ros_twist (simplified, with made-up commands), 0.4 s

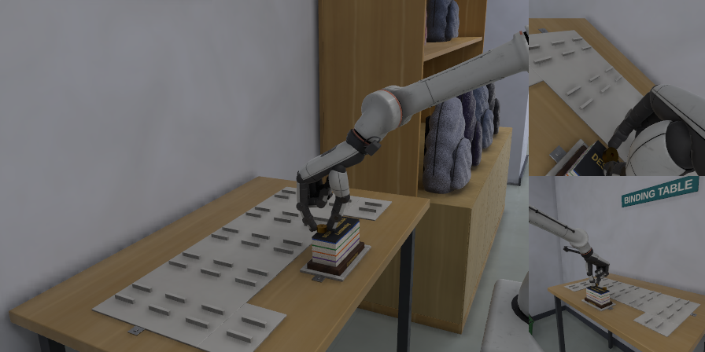R 541 63 101, 0 1 -100, 98 19 1, 7, tips 17 46 177, 25 86 178, 9 63 100, -14 58 89, -30 57 80. Base. Camera 137 1026 542, 47 -83 -30, -88 -48 -5

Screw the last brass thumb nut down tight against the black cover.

twist: {linear: {x: 0.000, y: 0.000, z: 0.000}, angular: {x: 0.00, y: 0.00, z: 0.00}}
gripper: {position: 0.013}
thumb: {thumb_x: -0.003, thumb_y: -0.035, thumb_z: 0.007}
index: {index_x: -0.006, index_y: 0.033, index_z: 0.007}
middle: {middle_x: 0.000, middle_y: 0.000, middle_z: 0.000}
ring: {ring_x: 0.000, ring_y: 0.000, ring_z: 0.000}
little: {little_x: 0.000, little_y: 0.000, little_z: 0.000}
cmd_vel: {linear: {x: 0.000, y: 0.000}, angular: {z: 0.000}}
